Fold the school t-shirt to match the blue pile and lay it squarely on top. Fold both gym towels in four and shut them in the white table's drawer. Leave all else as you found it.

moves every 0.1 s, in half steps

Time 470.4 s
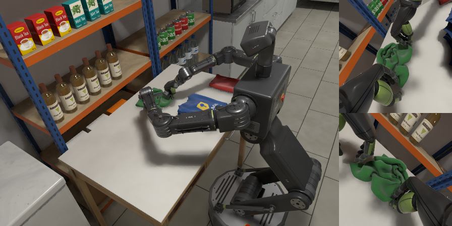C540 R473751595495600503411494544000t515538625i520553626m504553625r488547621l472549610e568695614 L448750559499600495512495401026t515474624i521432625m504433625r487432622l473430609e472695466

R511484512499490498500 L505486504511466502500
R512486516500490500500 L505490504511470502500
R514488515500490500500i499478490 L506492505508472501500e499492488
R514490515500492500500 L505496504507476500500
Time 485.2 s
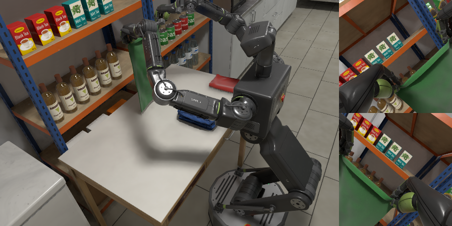C540 R467635608455588516418452530000t517539625i522553627m505553626r488547621l472549610e573646608 L435636561468587537558549435000t514455624i522445626m501450626r487453622l472451610e477651466

L503498498
hold
hold
hold
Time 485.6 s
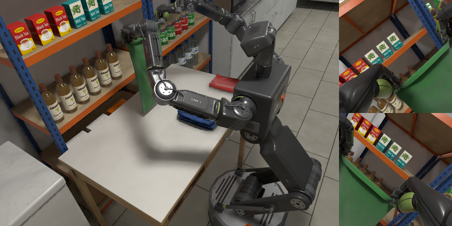C540 R467635608455588516418452531000t517539625i522553627m505553626r488547621l472549610e573646608 L435636561468587537558549435000t514455624i522445626m501450626r487453622l472451610e477651466

hold
hold
hold
hold
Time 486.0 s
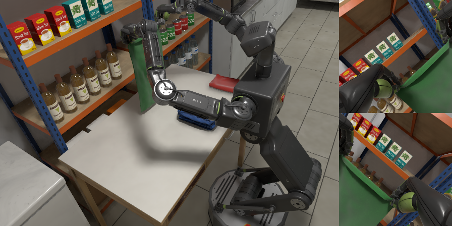C540 R467635608455588516418452531000t517539625i522553627m505553626r488547621l472549610e573646608 L435636561468587537558549435000t514455624i522445626m501450626r487453622l472451610e477651466

hold
hold
hold
hold
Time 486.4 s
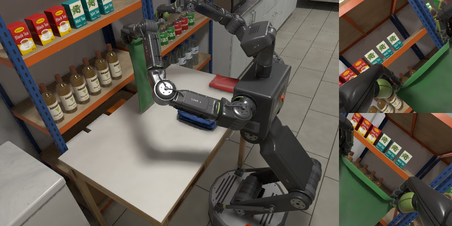C540 R467635608455588516418452531000t517539625i522553627m505553626r488547621l472549610e573646608 L435636561468587537558549435000t514455624i522445626m501450626r487453622l472451610e477651466

hold
hold
hold
hold
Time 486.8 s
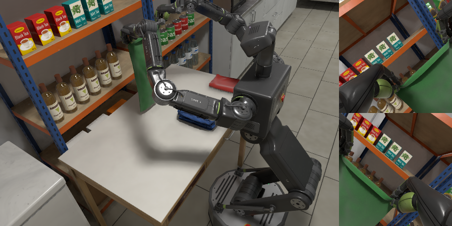C540 R467635608455588516418452531000t517539625i522553627m505553626r488547621l472549610e573646608 L435636561468587537558549435000t514455624i522445626m501450626r487453622l472451610e477651466

hold
hold
hold
hold
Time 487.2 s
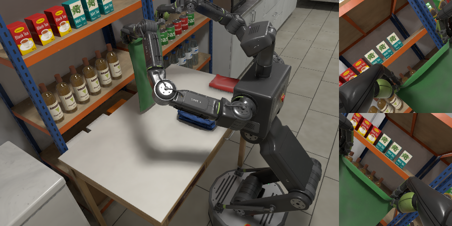C540 R467635608455588516418452531000t517539625i522553627m505553626r488547621l472549610e573646608 L435636561468587537558549435000t514455624i522445626m501450626r487453622l472451610e477651466

hold
hold
hold
hold
